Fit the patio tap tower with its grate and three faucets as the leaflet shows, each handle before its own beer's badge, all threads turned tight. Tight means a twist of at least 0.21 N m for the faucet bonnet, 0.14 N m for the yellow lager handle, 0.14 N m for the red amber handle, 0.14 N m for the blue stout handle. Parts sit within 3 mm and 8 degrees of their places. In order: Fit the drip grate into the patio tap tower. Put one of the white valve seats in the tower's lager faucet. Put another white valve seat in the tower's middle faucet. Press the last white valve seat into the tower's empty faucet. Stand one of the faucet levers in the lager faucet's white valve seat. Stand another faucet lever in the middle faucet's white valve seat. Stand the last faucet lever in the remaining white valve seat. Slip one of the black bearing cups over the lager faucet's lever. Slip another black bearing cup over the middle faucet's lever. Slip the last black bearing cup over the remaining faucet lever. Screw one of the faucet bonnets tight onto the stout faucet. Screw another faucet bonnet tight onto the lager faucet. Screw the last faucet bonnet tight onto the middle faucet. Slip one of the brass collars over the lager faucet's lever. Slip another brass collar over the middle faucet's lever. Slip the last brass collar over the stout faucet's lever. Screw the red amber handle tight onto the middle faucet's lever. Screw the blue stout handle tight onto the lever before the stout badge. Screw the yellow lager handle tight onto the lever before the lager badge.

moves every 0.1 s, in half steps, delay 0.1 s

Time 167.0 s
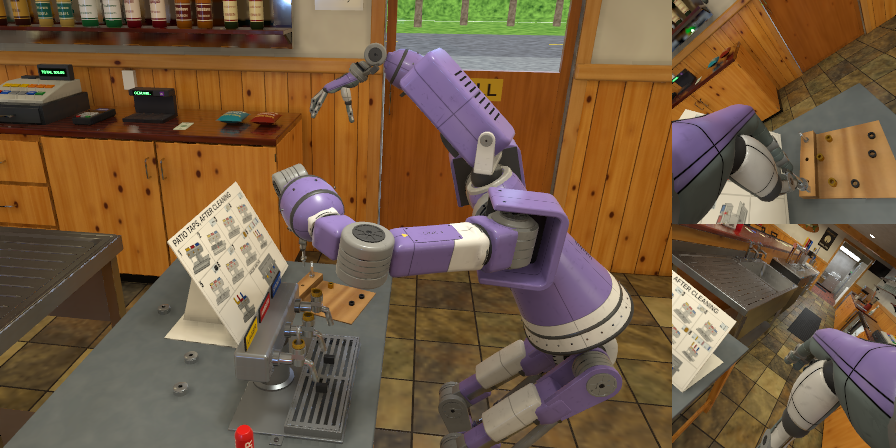C523 R495593671488599494401488501096t515488623i521606624m504606625r487607622e590581662 L479644553499600503501503400000t515465624i517446626m507456568r490459560e511610467

L512458383503490499500t502495499i500505498e552494412
L513468380501490498500e557504417
L512466379503492499500e564498421
L511474376503492499500e568500426
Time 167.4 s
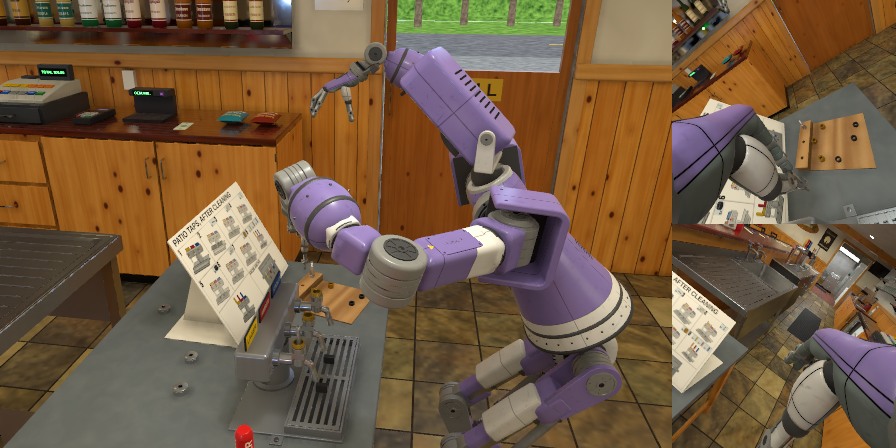C523 R495593671487599494401488501096t515488623i521606624m504606625r487607622e590580662 L481635529499600505508505400000t516465624i516446626m507456568r490459560e522608449

L511484376503490499500e571506432
L510488373503490499500e573508437
L512492379503490499500e570508447
L510500387503490499500e565508456
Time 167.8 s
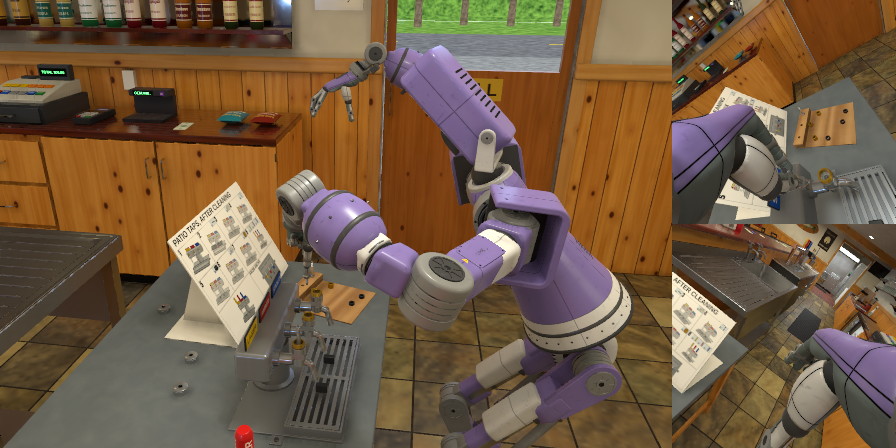C523 R495593671488599494401488501096t515488623i521606624m504606625r487607622e591580662 L483632504498600508514508401000t517465624i516446626m507456568r490459560e537609434

L507518424
L504532459
L501528485
hold
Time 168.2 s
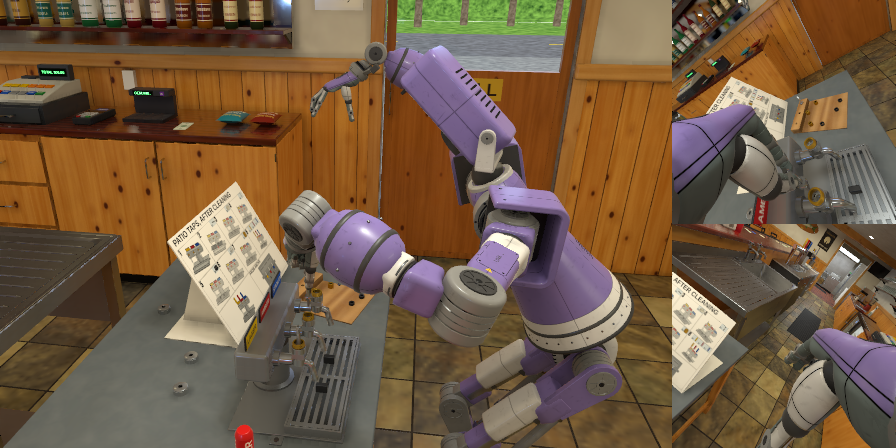C523 R495593671488599494401488501096t515488623i521606624m504606625r487607622e591580662 L485636490498600509518509402000t517465624i516446626m507456568r490459560e547611427

L500502500t499495499
hold
L499502502498500499500
L496506503495500497500
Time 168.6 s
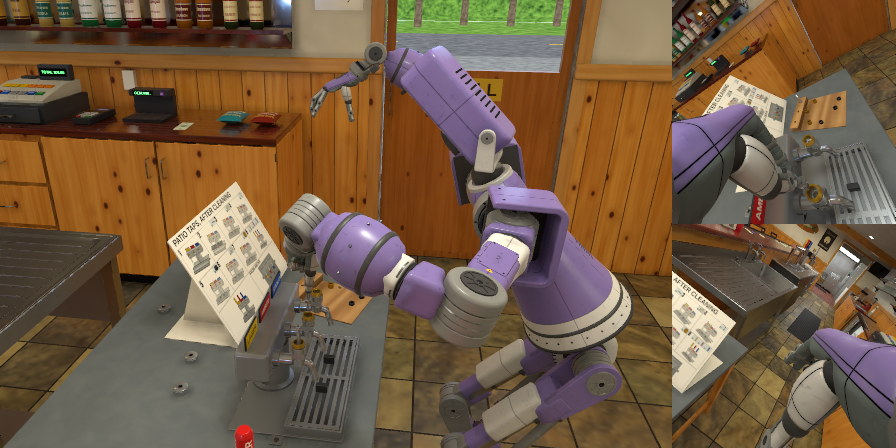C523 R495593671488599494401488501096t515488623i521606624m504606625r487607622e591580662 L485637490498600508518509402000t515465625i516446626m507456568r490459560e548611427

L496512503492502498500
L499514502494504499500
L501512503
L500508500
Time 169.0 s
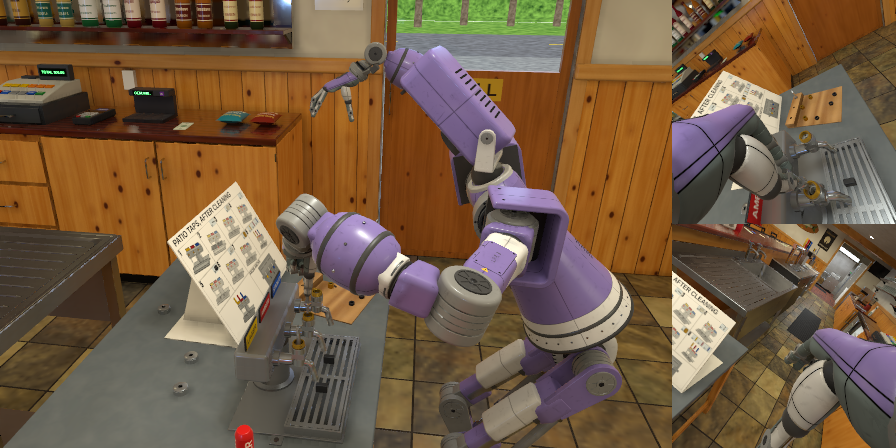C523 R495593671488599494401488501096t515488623i521606624m504606625r487607622e591580662 L484639490500600504516504401000t515465625i516446626m507456568r490459560e546611428

hold
hold
hold
L500506500
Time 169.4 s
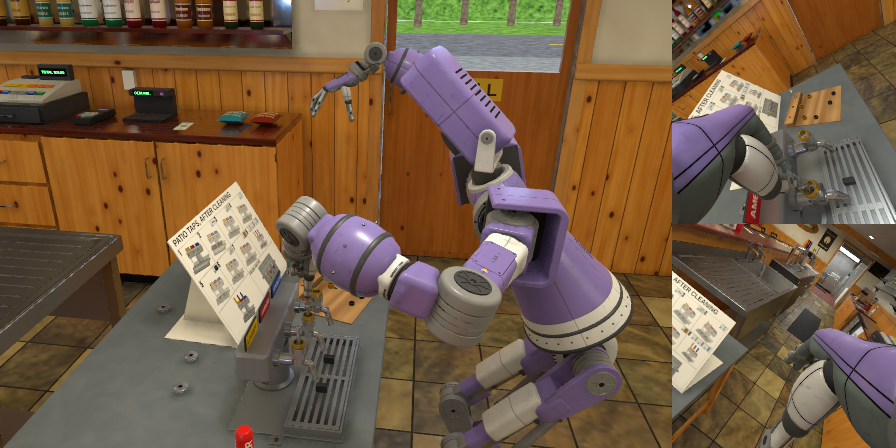C523 R495593671488599494401488501096t515488623i521606624m504606625r487607622e591580662 L484640490499600504516504401000t515465625i516446626m507456568r490459560e546612428

L500514500
L500520500
L501518498
L500518500
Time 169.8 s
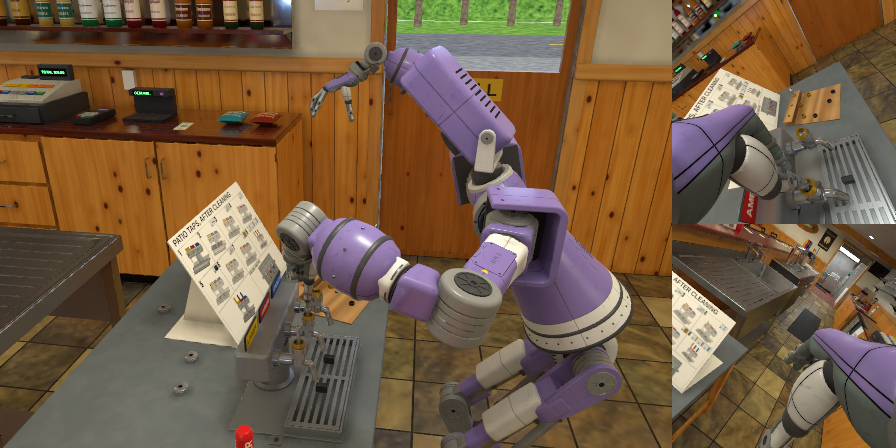C523 R495593671488599494401488501096t515488623i521606624m504606625r487607622e591580662 L484642490499600504516504401000t515465625i516446626m507456568r490459560e547612428

L500518500
L502518501
L502518501
L500512500
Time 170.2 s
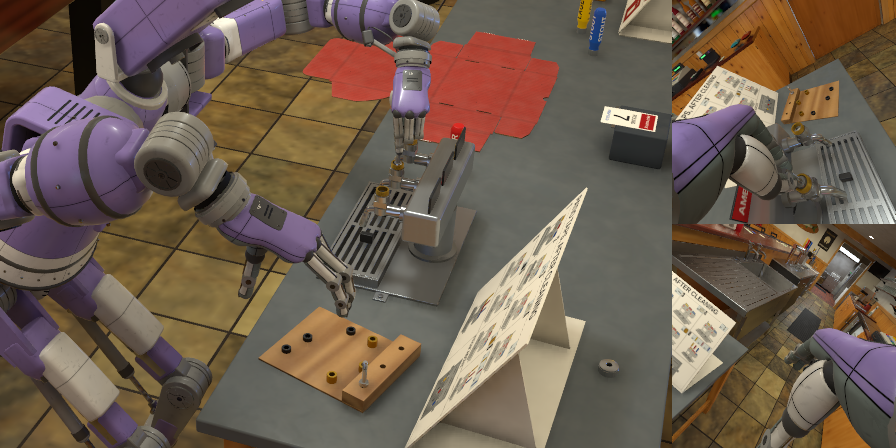C534 R498696508513599504598488484096t515488623i521606624m504606625r487607622e405683531 L535750685500600496499504600000t515465625i516446626m507456568r490459560e483717756

hold
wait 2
Lt500497499i500503499
Lt500499500i500501500
Lt500501500i500499500
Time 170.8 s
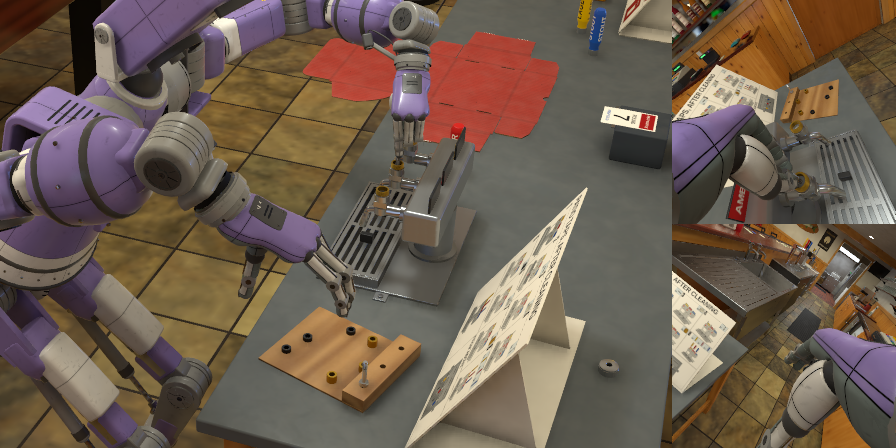C534 R498696508513599504598488484096t515488623i521606624m504606625r487607622e405683531 L536751685500600496499504600000t515465625i516446626m507456568r490459560e483717757

L500498500t500502500i500499500
L500484500t500503500i500498500
L500468500t500503500i500497500
L500460500t500508500i499490499m500500502r500501502
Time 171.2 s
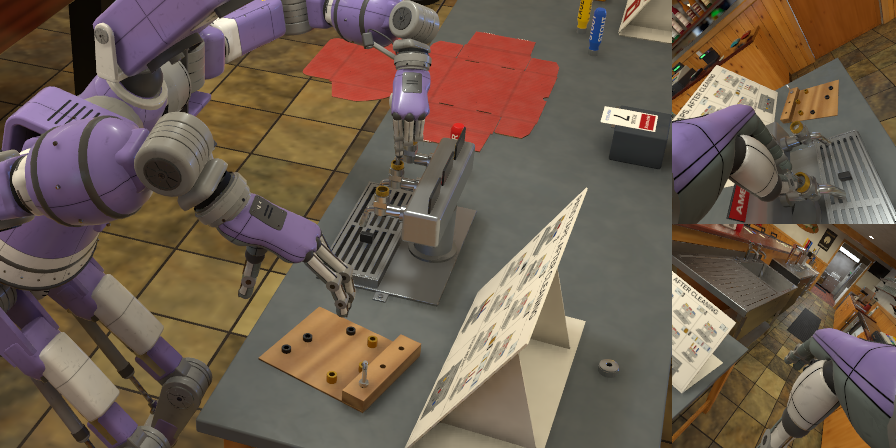C534 R498696508513599504598488484096t515488623i521606624m504606625r487607622e405683531 L536750685500600496499504600002t515467625i516444626m507456568r490459560e483717757

L500460500i499490499r500501504
L500476500t500503500m500500502r500501504
Lm500500502r500500503
L500500500m500500502r500500502
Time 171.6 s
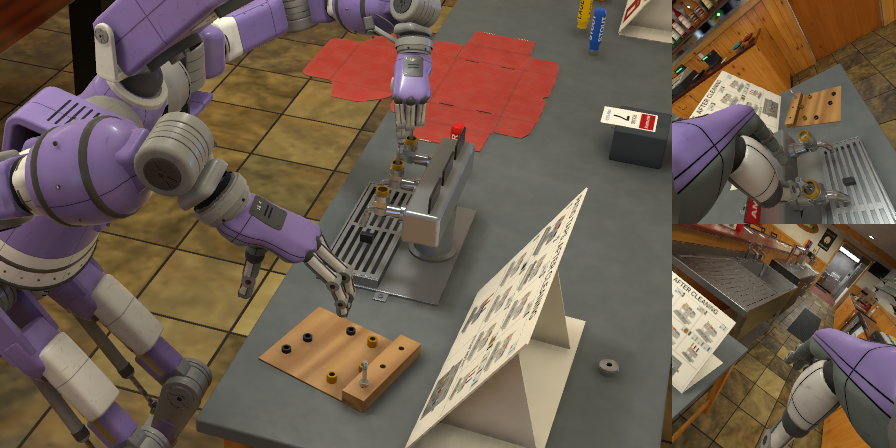C534 R498696508513599504598488484096t515488623i521606624m504606625r487607622e405683531 L536742685500600496499504600014t515474625i515434625m507456570r490460564e484715756

Lm500500502
L499498496t500499500i500501500m500500502r500500501
L498484482500496500500
L495472460500492500500m500500502
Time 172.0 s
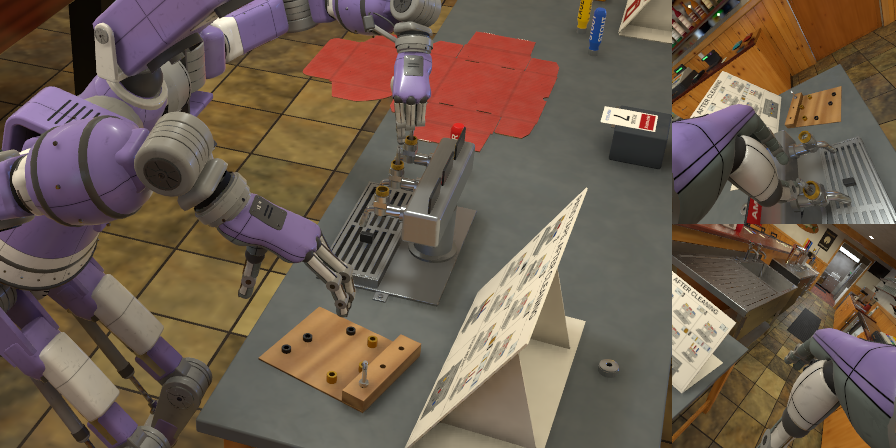C534 R498696508513599504598488484096t515488623i521606624m504606625r487607622e405683531 L535742685500600496499504600013t515472625i515434625m507456573r490460566e484715756

L491480424502488501500e527484478
L487498395503484499500e538486467
L483514377503480499500e546488455
L483524372500478500500e552492445
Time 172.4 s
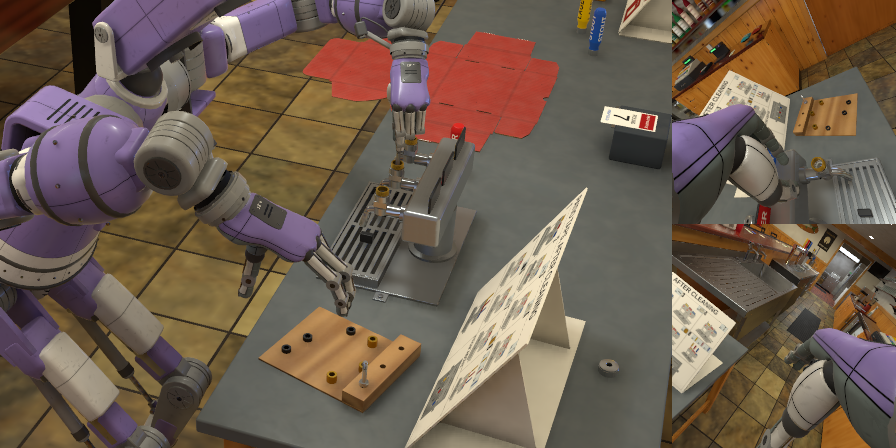C534 R498696508513599504598488484096t515488623i521606624m504606625r487607622e405683531 L534739668500600497489503599012t515472625i515434625m507456574r490460566e489713751

L485530373500478500500e552492438
L485536373500478500500e553492430
L484538375500478500500
L485540377500480500500
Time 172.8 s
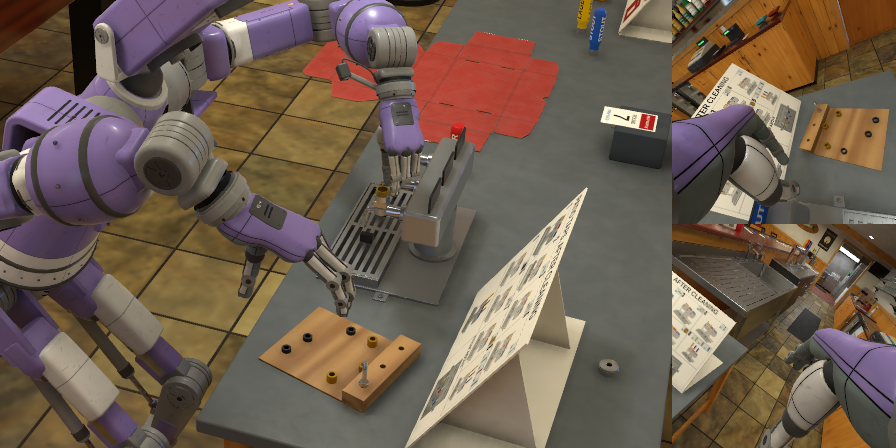C534 R498696508513599504598488484096t515488623i521606624m504606625r487607622e405683531 L530745643500600498474502597012t515472625i515434625m507456574r490460566e500711738

L485546377501480498500
L486548380501480498500
L486548382498480499500e535506393
L486550382498480499500e527506386
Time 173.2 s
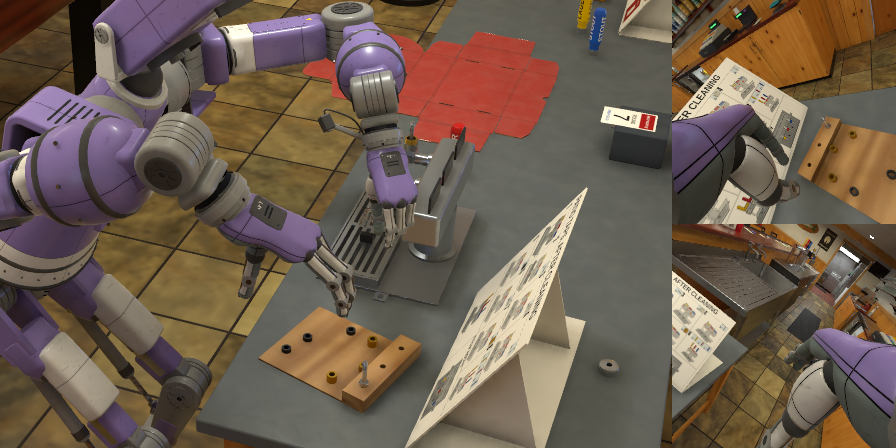C534 R498696508513599504598488484096t515488623i521606624m504606625r487607622e405683531 L527754618500600500461500592012t515472625i515434625m507456574r490460566e510711718

L486554380501478498500
L486556382501478498500
L487562384500480500500
L489560396500482500500e491530384
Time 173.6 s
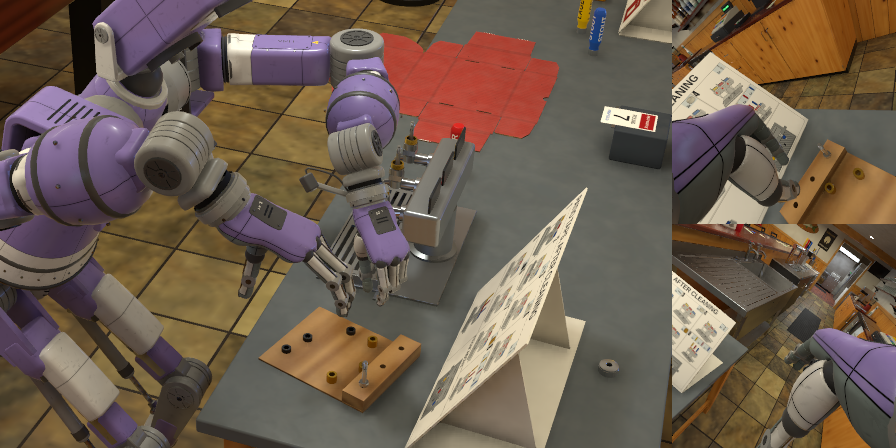C534 R498696508513599504598488484096t515488623i521606624m504606625r487607622e405683531 L524765594500600500448500585012t515472625i515434625m507456574r490460566e515714694

L492554418501486498500
L493542444499490497500
L499522474
L501510492
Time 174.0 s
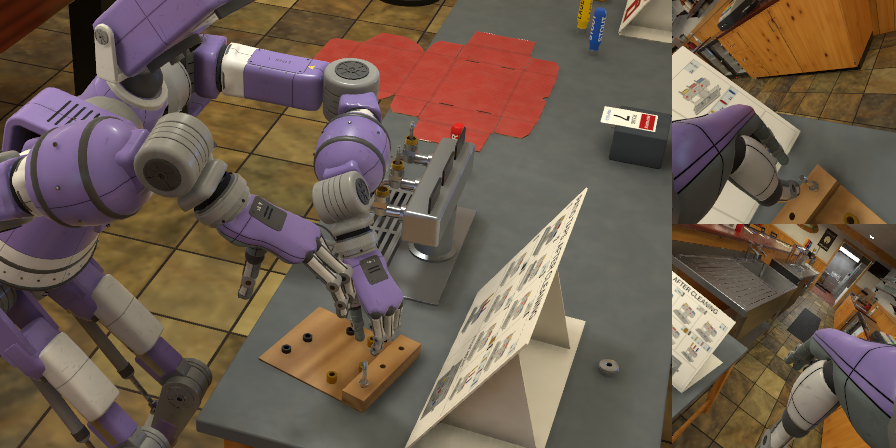C534 R498696507513599504598488484096t515488623i521606624m504606625r487607622e405683531 L523774579500600500441500581012t515472625i515434625m507456574r490460566e513719675

hold
L500502500500500500500
L500504500
L500522500
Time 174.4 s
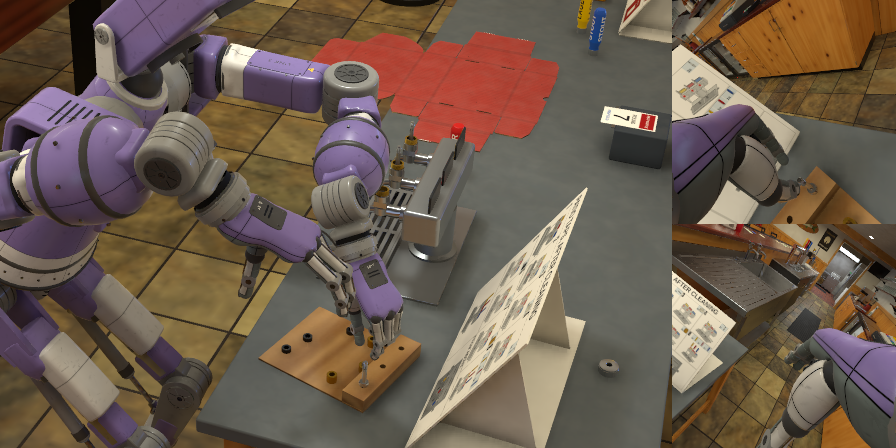C534 R498696508513599504598488484096t515488623i521606624m504606625r487607622e405683531 L523775579500600500441500581012t515472625i515434625m507456574r490460566e512720674

L498542499499498502500
L497550501
L499540502
L502522501
